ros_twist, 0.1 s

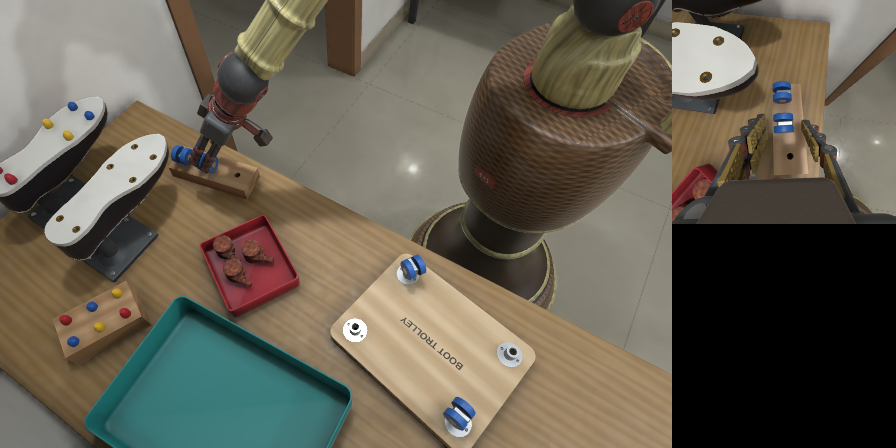R 697 -346 110, 28 -40 -87, -82 -58 0, 56. Base. Camera 807 353 881, -26 -44 -86, -83 55 -3

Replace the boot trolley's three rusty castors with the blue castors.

twist: {linear: {x: 0.030, y: -0.027, z: -0.124}, angular: {x: 0.00, y: 0.00, z: 0.00}}
gripper: {position: 0.056}
cmd_vel: {linear: {x: 0.000, y: 0.000}, angular: {z: 0.00}}
